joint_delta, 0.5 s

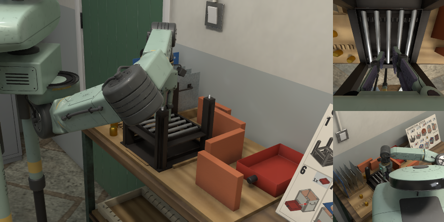R joints 53 113 -62 130 -55 95 48, 511 113 133, 0 0 -100, 59 -81 0, 21. Torso joints 604. Base. Camera 491 -961 600, 3 92 -39, 100 -2 4

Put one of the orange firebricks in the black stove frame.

R423487486410472549326521 B500500500
